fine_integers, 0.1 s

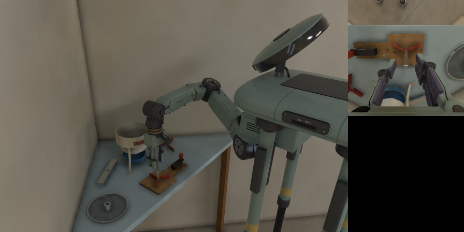R 535 241 117, 0 0 -100, -11 99 0, 44. Base. Camera -229 868 800, 65 -63 -43, -70 -72 -1
53474,24114,11727,1731,-31360,34,4440,0,0,0

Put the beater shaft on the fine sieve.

53482,24119,10886,1734,-31373,12,4438,-16,-15,0
